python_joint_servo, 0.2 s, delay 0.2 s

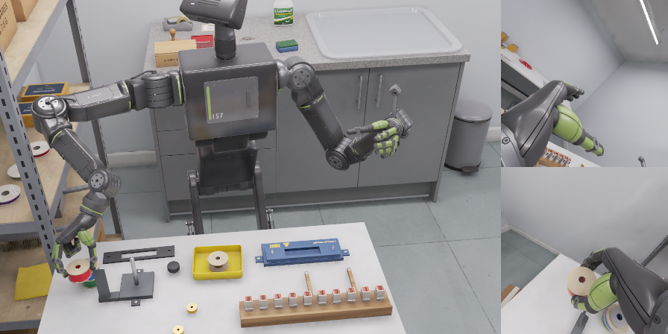R joints 103 74 -118 108 -140 74 -38, 518 -472 1002, 51 6 -86, 12 -99 0, 51, tips 15 13 124, 24 79 125, 6 79 125, -10 41 58, -21 40 52. L joints 11 24 36 118 100 -63 39, 431 292 1227, 24 -97 9, -92 -26 -29, 96, tips 15 12 123, 21 -106 124, 4 -106 125, -13 -107 122, -28 -104 102. Torso joints 470. Base. Camera 1606 -220 2023, -80 14 -58, 19 98 -3
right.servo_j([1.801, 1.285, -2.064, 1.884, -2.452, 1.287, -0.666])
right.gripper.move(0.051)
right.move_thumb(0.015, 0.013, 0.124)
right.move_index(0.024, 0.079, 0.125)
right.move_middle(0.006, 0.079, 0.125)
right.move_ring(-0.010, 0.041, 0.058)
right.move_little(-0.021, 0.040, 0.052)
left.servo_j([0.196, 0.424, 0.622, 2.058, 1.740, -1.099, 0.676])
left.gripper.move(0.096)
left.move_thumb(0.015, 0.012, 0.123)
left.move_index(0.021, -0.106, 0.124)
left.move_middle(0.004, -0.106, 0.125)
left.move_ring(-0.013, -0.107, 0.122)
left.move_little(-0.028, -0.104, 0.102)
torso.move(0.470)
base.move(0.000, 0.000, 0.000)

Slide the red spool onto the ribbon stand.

right.servo_j([1.839, 1.190, -2.065, 2.150, -2.422, 1.546, -0.456])
right.gripper.move(0.036)
right.move_thumb(0.016, 0.031, 0.122)
right.move_index(0.023, 0.070, 0.124)
right.move_middle(0.006, 0.070, 0.123)
right.move_ring(-0.010, 0.041, 0.057)
right.move_little(-0.021, 0.041, 0.052)
left.servo_j([0.197, 0.425, 0.622, 2.059, 1.739, -1.098, 0.678])
